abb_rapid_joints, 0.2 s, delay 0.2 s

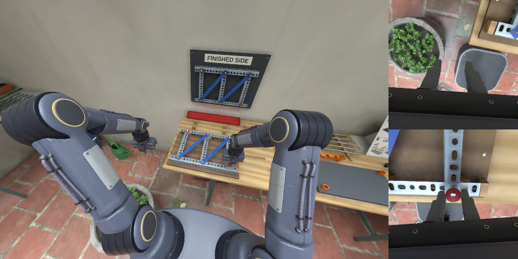R joints -24 50 -18 102 -10 34 14, 462 -114 890, 0 0 -100, 10 -99 0, 25. L joints 15 22 -5 111 -25 43 4, 398 349 964, 0 1 -100, 10 -99 -1, 38. Torso joints 579. Base. Camera 51 17 1593, 67 14 -73, 20 -98 0
T_ROB_R: MoveAbsJ [-24.3,49.7,-18.3,102.1,-10.1,34.1,14.3], vmax, fine, tool0;
T_ROB_R: g_MoveTo 24.9;
T_ROB_L: MoveAbsJ [14.7,21.7,-5.3,110.7,-25.5,43.4,4.3], vmax, fine, tool0;
T_ROB_L: g_MoveTo 38.3;
Set_torso [579.3];
Set_base [0.0,0.0,0.0];

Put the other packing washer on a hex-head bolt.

T_ROB_R: MoveAbsJ [-23.6,51.6,-18.2,102.4,-10.1,31.8,14.3], vmax, fine, tool0;
T_ROB_R: g_MoveTo 0.3;
